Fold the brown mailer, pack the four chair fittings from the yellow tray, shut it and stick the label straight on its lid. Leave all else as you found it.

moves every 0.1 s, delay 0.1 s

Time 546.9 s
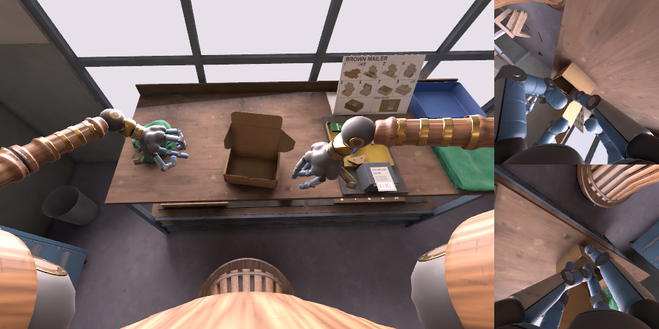C559 R555677343475597504404474514000t500527660i532505689m499536690r475503689e659568298 L435689376576565490436576509015t500500678i534500632m500466632r466500632e348603292 E498559

Rt500434530i547497500m501544499r453498502
Rt500399524i564495493m501564492r433497494
Rt500391500i558496488m501558487r439497489
Rt500427489i539498488m500537489r460498489
Rr474499490
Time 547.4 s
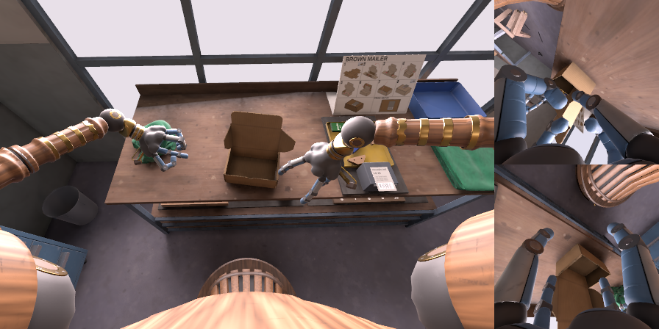C559 R555677343475597504404474514184t500400683i602501682m500603681r404500684e659568298 L435689376576565490436576509015t500500678i534500632m500466632r466500632e348603292 E498559

hold
Rm500502499
R498499499499502500500t500507500i496499500m500496500r502500499 L498499498
R493498498498509499500t500513500i490499500m500490500r509500500 L492499495
R489498498498515498500t500513500i488500500m500489500r512500500 L487498493
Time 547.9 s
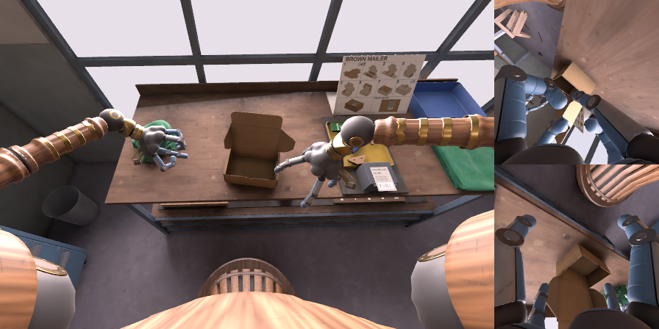C559 R554677343475597504405475521186t500398679i605500679m500604680r395500679e658569299 L433689375576565490436576509015t500500678i534500632m500466632r466500632e347603291 E498559

R487498498498517498500t500508500i489500500m500490500r511500500 L486497492
R487497498498517498500t500505500i489500500m500490500r511500500 L486497492
R488497499498517498500i489500500m500490500r511500500 L486497492e497498497
R488498499498517498500t500504500i489500500m500490500r511500500 L486497493e497496497
R487498498497517498500t500506500i489500500m500490500r511500500 L487497493e497497496
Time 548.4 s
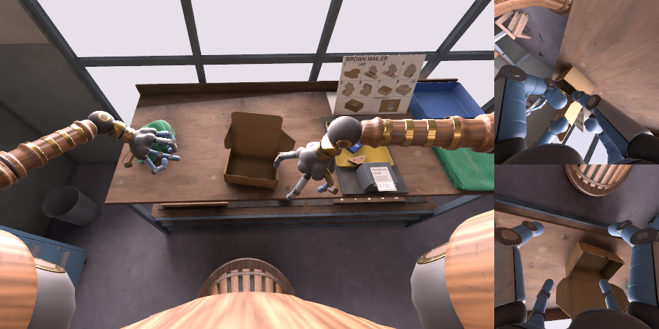C559 R547676343481598507417480552160t500409679i587500679m500588680r413500679e655577305 L426688371576565490436576509015t500500678i534500632m500466632r466500632e344602286 E498559

R488498498497517498500t500508500i488500500m500490500r511500500 L486498492e497499495
R487498498498517498500t500508500i488500500m500490500r511500500 L486498492e497499495
R487497498498517497500t500508500i488500500m500490500r511500500 L486497492e497498496
R488497499498517498500t500508500i490500500m500489500r511500500 L487497492
R488498499498517498500t500509500i495500500m500490500r505500500 L487497493
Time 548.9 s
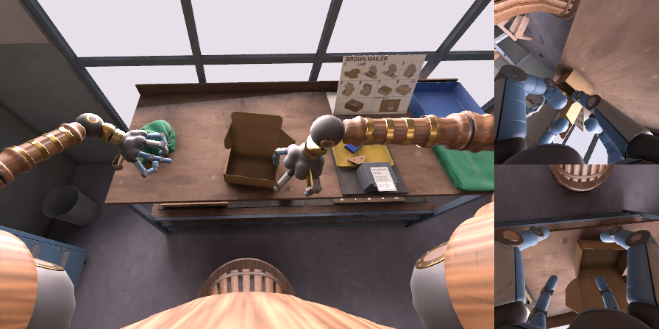C559 R541675343487599507436486575135t500420679i571500679m500574679r428500679e649582311 L418687368576565490436576509015t500500678i534500632m500466632r466500632e342600282 E498559

R488498498497517498500t500509500i496500500m500495500r505500500e484509517 L487497493
R488498499497517498500t500509500m500496500 L486497492
R488498499498516498500t500501499i495500499m500496499r505500499 L486497492
R488497498498516498500t500510498i483500497m500482496r517500497 L487497493e498497498
R489497498497517498500t500503500i501500500m500500499r499500500 L487497492e498496498
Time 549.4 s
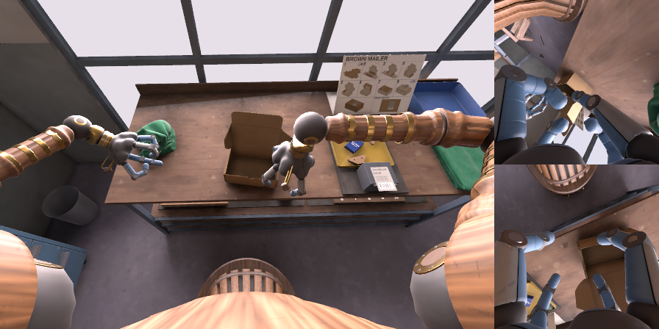C559 R534673342494600505466493594111t500431678i561500678m500562678r439500678e640589320 L410685364576565490436576509015t500500678i534500632m500466632r466500632e339599276 E498559

R489498499497517498500i505500501r496500501 L487497492e498498497
R488498499498517498500m500509502 L487497492e498498497
R489498499498517497500 L487497493
R489497499497517498500i501500500 L487497492
R490498498498514498500 L489498493
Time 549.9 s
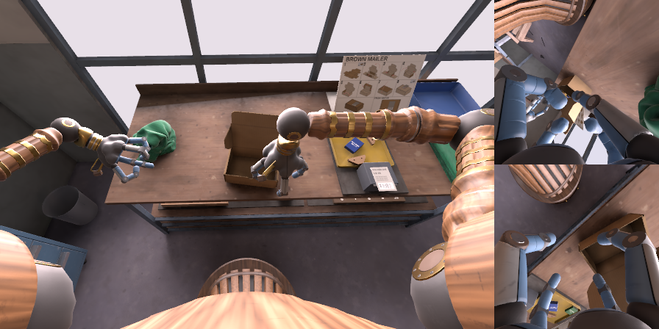C559 R527672342499600501500499600113t500434679i566500679m500566679r435500679e631596327 L402684360576565490436576509015t500500678i534500632m500466632r466500632e338597271 E498559

R496499499499507499500
hold
L502498499
hold
hold
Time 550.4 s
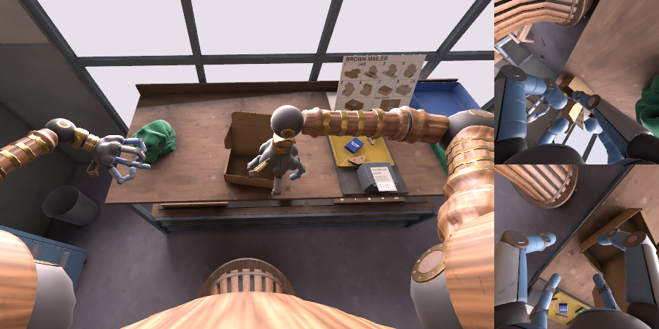C559 R526672342500600500506500600113t500434679i566500679m500566679r435500679e629597328 L400684360576565490436576509015t500500678i534500632m500466632r466500632e337597271 E498559

hold
hold
L502499499
hold
hold
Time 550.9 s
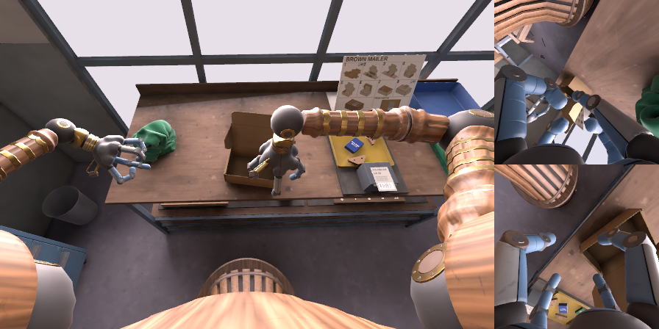C559 R526672342500600500506500600113t500434679i566500679m500566679r435500679e629597328 L401684360576565490436576509015t500500678i534500632m500466632r466500632e337597271 E498559

hold
B500497500
B502487500
B504472500
B505458500
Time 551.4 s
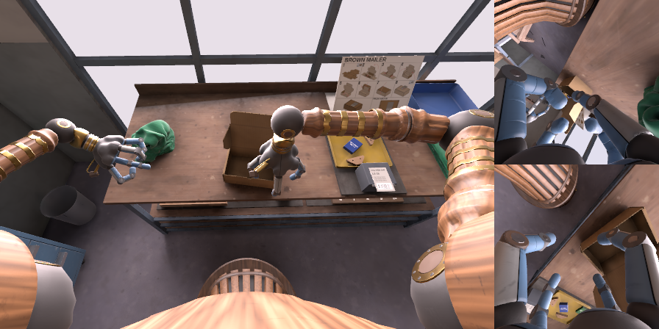C559 R528672343501600500506500600113t500434679i566500679m500566679r435500679e633597328 L402684360576564490437577509015t500500678i534500632m500466632r466500632e340597271 E498559

B505451500
B505453500
R499499498 L499499498500500500500 B505462500
L494501498 B503477500
L493502499
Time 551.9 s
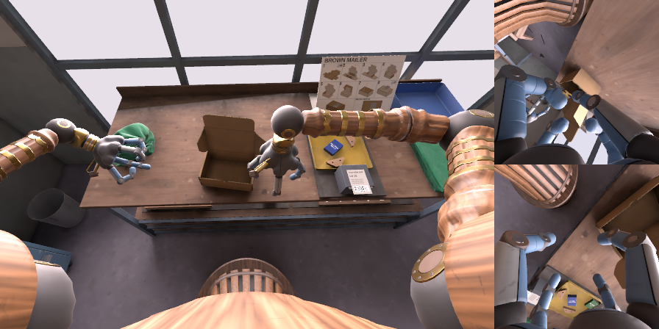C559 R524673342499600500506500600113t500434679i566500679m500566679r435500679e625597327 L399683359575565490436576509015t500500678i534500632m500466632r466500632e334597270 E498559

hold
L496500498500500499500
hold
hold
hold
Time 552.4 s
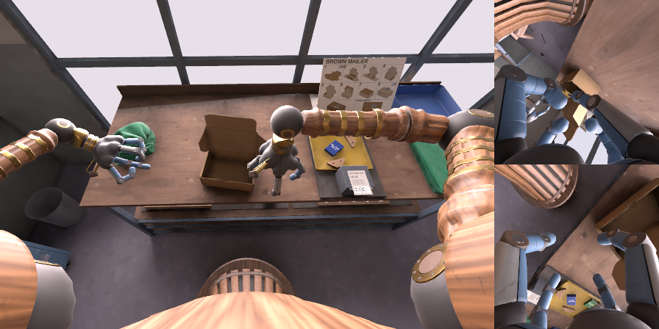C559 R526672342500600500506500600113t500434679i566500679m500566679r435500679e630597328 L401684360576564490437577509015t500500678i534500632m500466632r466500632e338598271 E498559

hold
hold
hold
hold
R517504512t500505500i495500500m500495500r505500500
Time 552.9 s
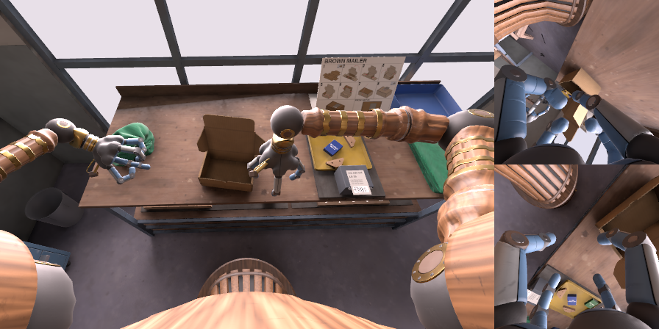C559 R526672342500600500506500600113t500434679i566500679m500566679r435500679e629597328 L401684360576564490437577509015t500500678i534500632m500466632r466500632e338598271 E498559

R534510525
R541512530t500505500i495500500m500495500
R540511530t500503499i495500499m500495499r505500499e521492483
R538510529501501500500t500509498i487500497m500487497r513500497e517491486
R537510529t500501500i499500500m500499500r501500500
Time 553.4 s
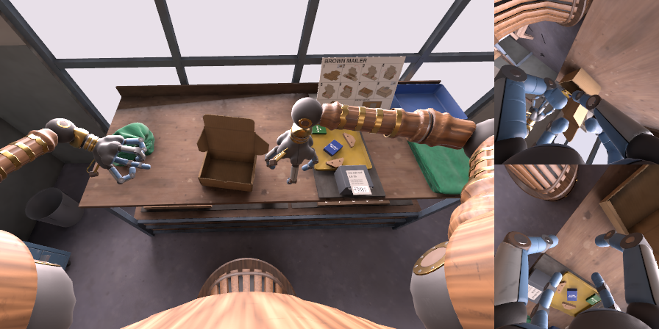C559 R545678358500600500506500600096t500442678i557500678m500557678r444500678e640594318 L400684360576564490436577509015t500500678i534500632m500466632r466500632e337598271 E498559

R538511529r497500501
R539511529
R539511529e508496492
R538511529e505496495
R538511529501501500500e504499495
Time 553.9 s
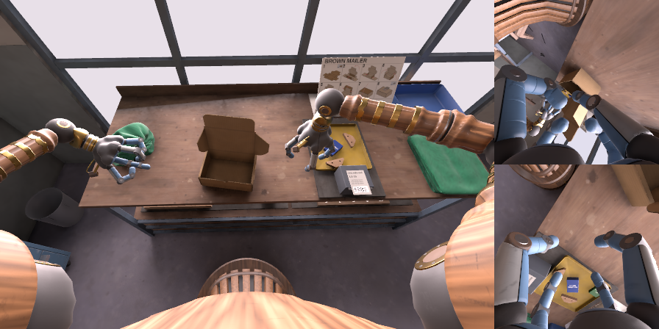C559 R566685375500600499506501600099t500441679i559500679m500559679r441500679e646592312 L400684360576564490436577509015t500500678i534500632m500466632r466500632e337598271 E498559

R538511529e502501497
R538510529e500501500
R537510529e498501502
R538511529501501499500e497502503
R538511528e495504505
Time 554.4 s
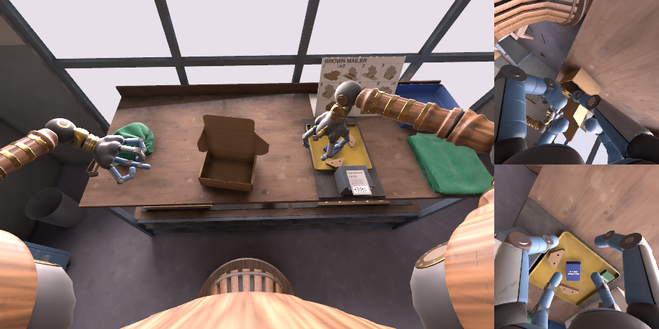C559 R587691391500600499508501600099t500441679i559500679m500559679r441500679e647592310 L400684360576564490436577509015t500500678i534500632m500466632r466500632e337598271 E498559

R537511528e493504507
R537510529e491504509
R537511529e489506511
R534510527e488506512
R521506516e491503510
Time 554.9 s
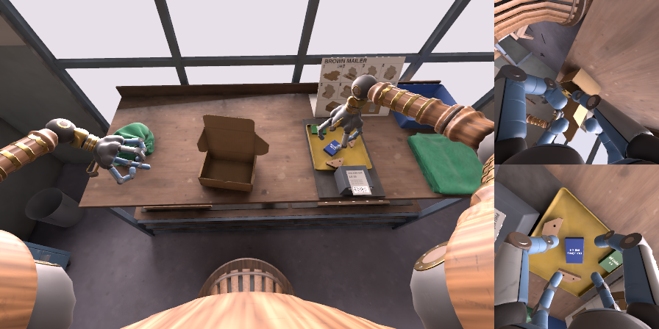C559 R607698408500600499508501600099t500441679i559500679m500559679r441500679e643595315 L400684359576564490436577509015t500500678i534500632m500466632r466500632e337598270 E498559

hold
hold
R500498498
hold
hold
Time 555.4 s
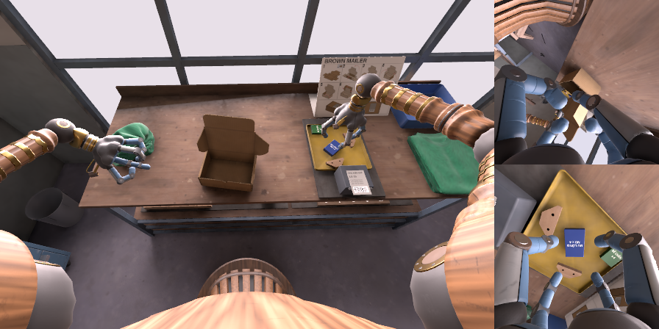C559 R609698409500600500508500600099t500441679i559500679m500559679r441500679e642594315 L400684359576564490436577509015t500500678i534500632m500466632r466500632e337598271 E498559

hold
R501500499
hold
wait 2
R500513497500501500500
R499526495
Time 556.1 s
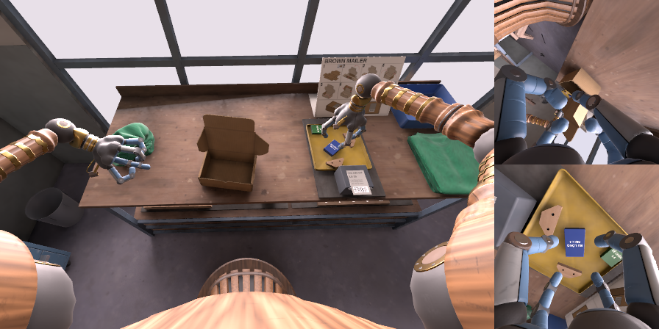C559 R609699409500600500508500600099t500441679i559500679m500559679r441500679e642596315 L400684359576564490436577509015t500500678i534500632m500466632r466500632e337598271 E498559

R498532494500501500500
R499530494e491516501
R500523495e492512503
R500516498e492510503
R500514499e492509503
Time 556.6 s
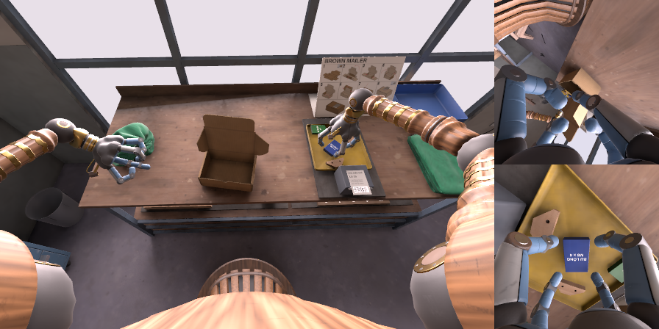C559 R609714407500600500509500600099t500441679i559500679m500559679r441500679e638604315 L400684359576564490436577509015t500500678i534500632m500466632r466500632e337597270 E498559

R500513499e492508504
R501507499
hold
hold
Rt500503500i498500500m500497500r503501500
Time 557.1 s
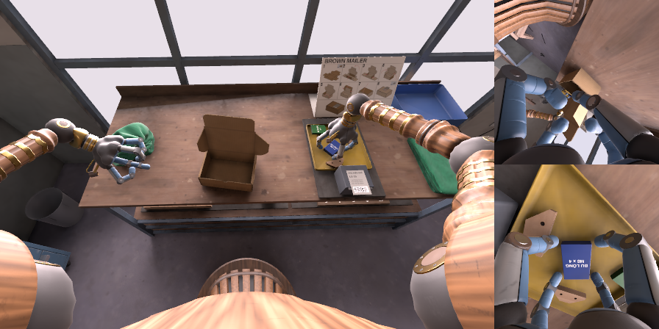C559 R609718407500600500509500600099t500441679i559500679m500559679r441500679e637605315 L400684360576564490436577509015t500500678i534500632m500466632r466500632e337598271 E498559

Rt500508500i492500500m500492500r509500500
Rt500512500i488500500m500488500r512500500
Rt500501500i499500500m500499500r502500500
Rt500505499i493500499m500493499r507500499
Rt500509497i487500496m500486496r513500496
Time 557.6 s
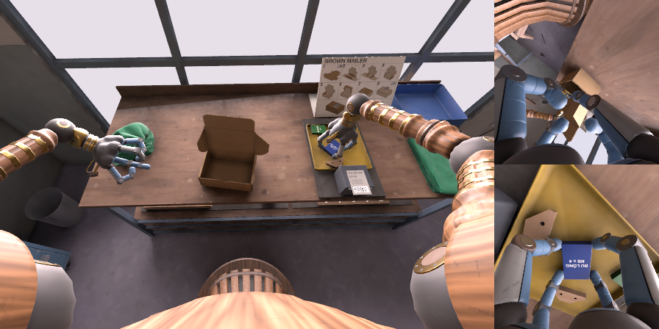C559 R609718407500600500509500600084t500448679i552500678m500552679r449500679e637605315 L400684360576564490436577509015t500500678i534500632m500466632r466500632e337598271 E498559

Rt500516495i479500494m500478493r521500493
Rt500513496r519501494
Ri483497495m497484495r517504495
Ri483495495m495486496r514507496
Ri483494495m494486496
Ri483493495r514508496
hold
Ri484492495m493486496r514509496
hold
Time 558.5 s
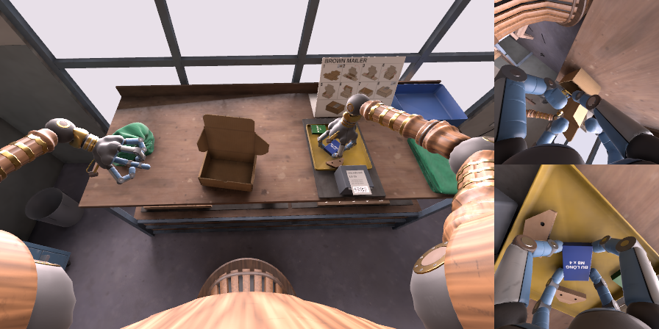C559 R609719407500600500509500600073t500453678i548503677m503545677r455496677e637606315 L400684359576564490436577509015t500500678i534500632m500466632r466500632e337597270 E498559

Ri483490494m492486495r514510495
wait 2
R501477499i483489494m491486495r514511495
R499455498e513477498
R491450492500498500500i483488494m490486495r514512495e514474498
R480459483500495501500e512479497
R470473476499493501500i483487494
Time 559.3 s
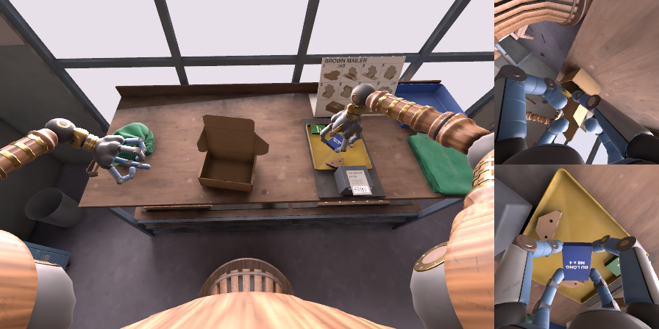C559 R605702404500600501507499600073t500453678i548502677m503545677r455497677e644595312 L400684359576564490436577509015t500500678i534500632m500466632r466500632e337598270 E498559

R461486471499491500500
R457493468499490500500i484487494m489486495r514513495
R457494468499490500500e499498502
R458493468499490501500e498497504
R457493467499490501500m487486495r514514495e496499506
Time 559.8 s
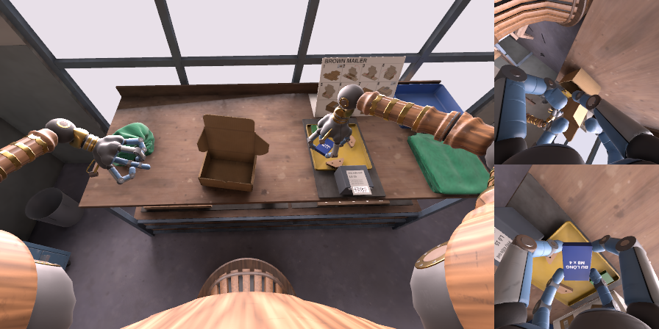C559 R584695389501600501489499599073t500453678i548502677m503545677r455497677e646593310 L400684359576564490436577509015t500500678i534500632m500466632r466500632e337598271 E498559

R457494467499490501500e493502508
R458494468500490500500e492502509
R458494468500490500500e490502511
R458494468499490501500e488501514
R458494468499490501500m486486495
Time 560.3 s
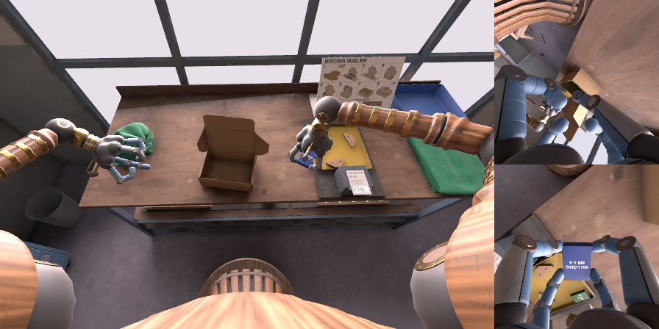C559 R560692371501600501470499596073t500453678i548502677m503545677r455497677e643594315 L400684360576564490436577509015t500500678i534500632m500466632r466500632e337598271 E498559

R459493468499490500500
R458493468499490500500
R458494468499490501500e477505520
R458494468500490501500e476505520
R458494469500490500500e472506522
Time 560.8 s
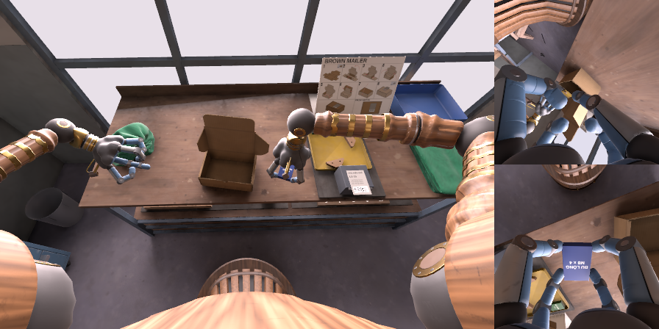C559 R536689354500600500453500588073t500453678i548502677m503546677r455497677e632596325 L400684360576564490436577509015t500500678i534500632m500466632r466500632e337598271 E498559

R456495472499491500500e466508524
R454496479499492501500e461508525
R452498491500495501500e456510525
R450500503500497501500e451510524
R450502511e450508522
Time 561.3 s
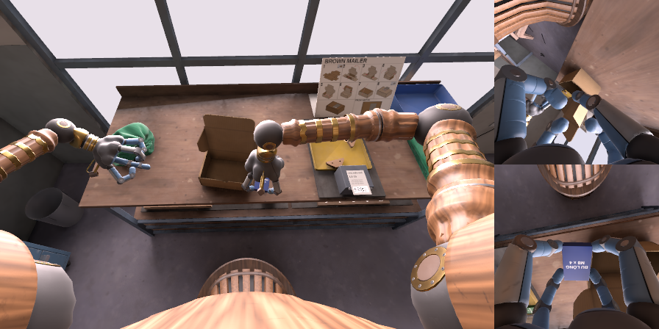C559 R510687345500600500441500581073t500453678i548502677m503546677r455497677e610600339 L401684360576564490436577509015t500500678i534500632m500466632r466500632e337597271 E498559

R451503515e450507519
R452503516e450506516
R452503517e450503514
R452503517
R455503515
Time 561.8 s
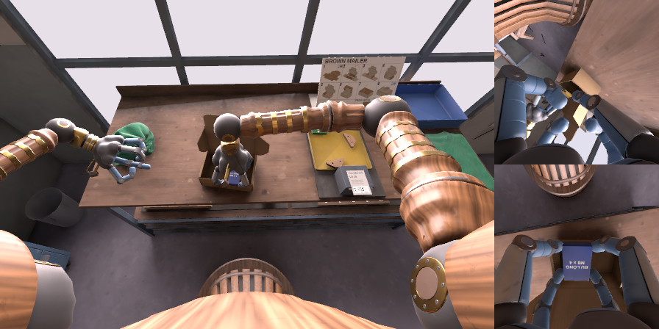C559 R482689353501600499440501580073t500453678i548502677m503546677r455497677e582603348 L401684359576564490436577509015t500500678i534500632m500466632r466500632e338597270 E498559

R473501509
R493499503
hold
hold
hold
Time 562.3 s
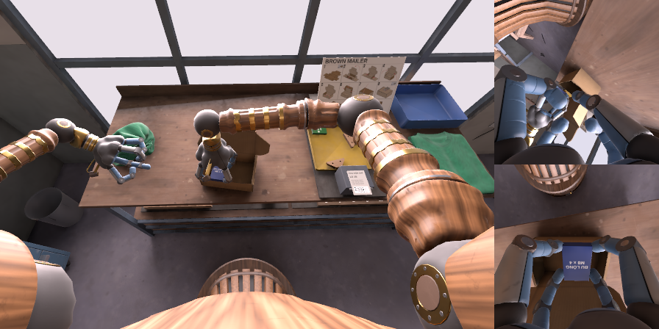C559 R473690357500600499440500580073t500453678i548502677m503546677r455497677e576604348 L401684359576564490436577509015t500500678i534500632m500466632r466500632e338597270 E498559

hold
R500499500
R501499500
hold
hold
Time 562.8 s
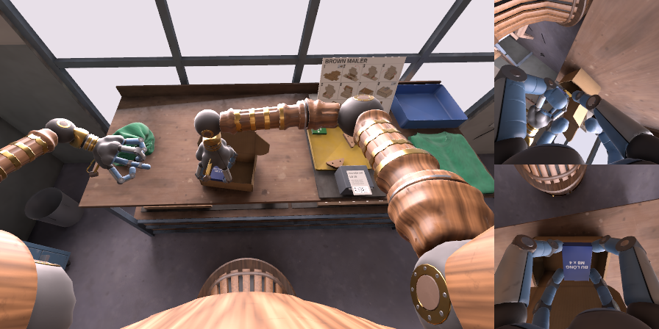C559 R473690357500600500440500580073t500453678i548502677m503546677r455497677e576604348 L401684359576564490437577509015t500500678i534500632m500466632r466500632e338597270 E498559

hold
hold
R498508513501500502500
R496517527501500504500
R496524529501500504500e494509497
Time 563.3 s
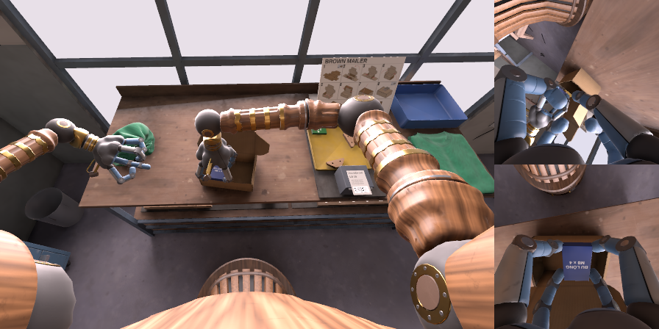C559 R472693362498600500440498580073t500453678i548502677m503546677r455497677e576606348 L401684360576564490436577509015t500500678i534500632m500466632r466500632e338597271 E498559

R497528525501500504500e493510497
R498532517e492514495
R500535510e491517493
R501536508e490517492
R503534509e490515493
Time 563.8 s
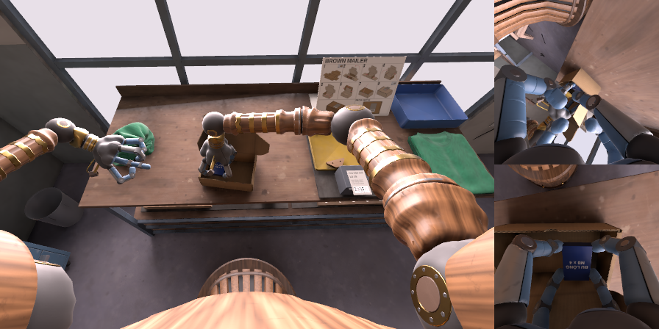C559 R470711372494600500440496580073t500453678i548502677m503546677r455497677e571613345 L401684359576564490436577509015t500500678i534500632m500466632r466500632e338597270 E498559

R502524505e492511495
R501513501e496507496
R501507499e498504497
R501506498e496503498
Re496502499
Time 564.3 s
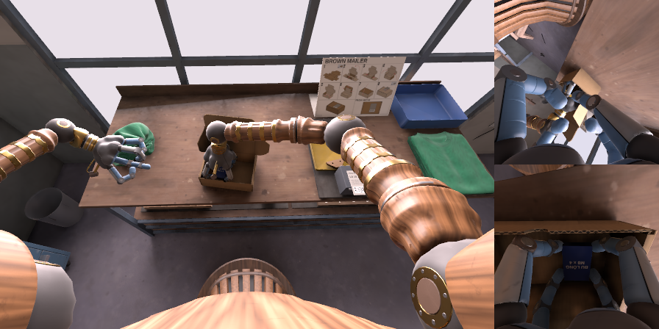C559 R471721375494600501440495580073t500453678i548502677m503546677r455497677e569617343 L401684359576564490436577509015t500500678i534500632m500466632r466500632e338597270 E498559

R501500499
hold
hold
R501499499
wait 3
R501499499500500500500t501506498i490493497m492491497r509508497
Rt500501500i498499500m499498500r502501500
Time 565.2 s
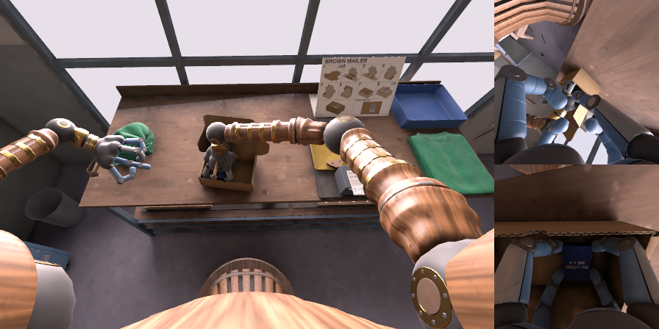C559 R471721375494600501440496580073t500453678i548502677m503546677r455497677e569617343 L401684359576564490436577509015t500500678i534500632m500466632r466500632e338597270 E498559

Rt500499500i501500500m500501500r499500500
Rt500498500i501499500m500501500r498501500
Rt500498500i502498500m499502500r498501500
Rt500497500i502498500m499502500r497501500
Rt500495500i504498500m499504500r496501500
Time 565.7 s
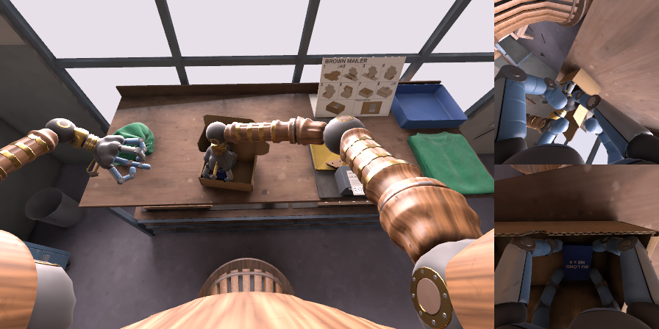C559 R471721375494600501440496580078t500451678i551503678m504549678r452496678e569617343 L401684359576564490436577509015t500500678i534500632m500466632r466500632e338597270 E498559

Rt500495500m499504500r495501500
Rr497501500
Rt500498500i500500499m500501500r499500500
Ri498500500
Rm500499500
hold
Rt500501500
hold
Rt500502500
hold
Ri500501499r501500500
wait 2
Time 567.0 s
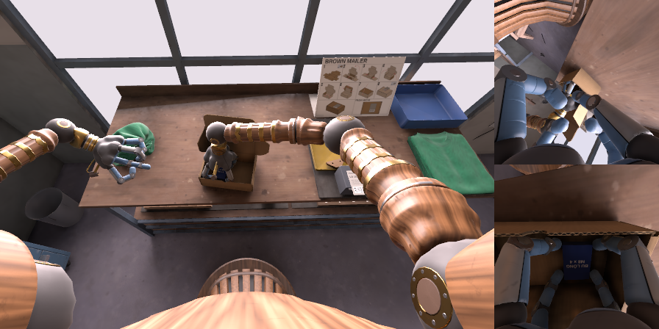C559 R471721375494600501440496580084t500448678i552503677m503551678r449497678e569617343 L401684359576564490436577509015t500500678i534500632m500466632r466500632e338597270 E498559

hold
R501499498500500501500
hold
hold
R500478495
R500457490e509483508
